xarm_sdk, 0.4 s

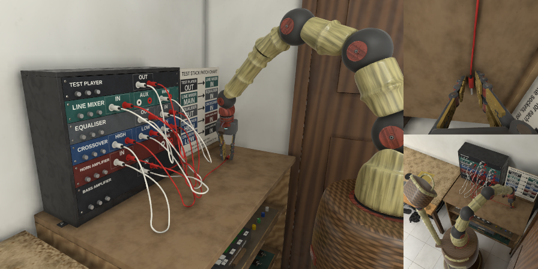R 501 -499 24, -3 -19 -98, 99 -14 0, 24. Base. Camera 398 724 461, 18 -95 -27, -98 -18 0
arm.set_servo_cartesian([500.6, -499.0, 23.6, 180.0, 11.2, 81.8])
arm.set_gripper_position(157)
base.move(0.0, 0.0, 0.0)

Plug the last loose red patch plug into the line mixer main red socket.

arm.set_servo_cartesian([500.7, -499.2, 21.5, 180.1, 11.1, 81.8])
arm.set_gripper_position(2)
